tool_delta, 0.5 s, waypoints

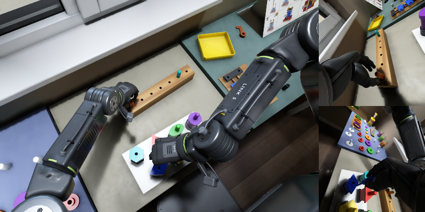R 37 569 65, 0 100 -1, -100 0 -5, 9, tips 12 26 105, 20 48 106, 6 48 106, -8 34 50, -18 34 46. L -73 661 285, 0 100 0, -46 0 -89, 26, tips 12 -20 105, 20 -59 105, 5 -59 106, -8 -34 55, -18 -32 50. Base. Camera 1535, 4 93 37, 100 -5 0

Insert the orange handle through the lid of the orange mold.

R512507520500501500491t501508498i499496499m500496498r500500500l501499500 L499500523500500500479t500489500i500511500m500511500l501500499
